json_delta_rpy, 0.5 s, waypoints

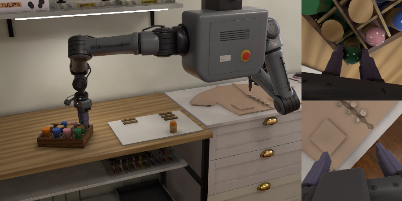R 307 -471 149, 36 -31 -88, -64 -77 0, 94. L 441 516 78, 0 0 -100, 96 27 0, 35. Camera -1267 832 812, 87 -35 -35, -38 -92 -2

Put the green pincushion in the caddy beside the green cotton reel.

{"right": {"position": {"x": 0.0, "y": 0.3, "z": -0.1}, "rotation": {"roll": 0.1, "pitch": 0.0, "yaw": -0.1}}, "left": {"position": {"x": -1.0, "y": -0.2, "z": -12.0}, "rotation": {"roll": 0.0, "pitch": -0.1, "yaw": 0.0}, "grip": 0.53}}
